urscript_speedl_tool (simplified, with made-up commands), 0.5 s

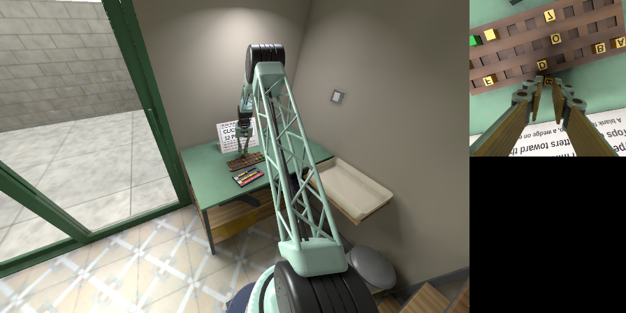R 63 764 970, 0 100 0, -100 0 -3, 19. Base. Camera 804, 0 64 77, 100 0 0

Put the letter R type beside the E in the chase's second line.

speedl(in_tool([0.000, 0.000, -0.001, 0.00, 0.00, 0.00]), a=5)
rq_move(255)
set_base([0.000, 0.000, 0.000])
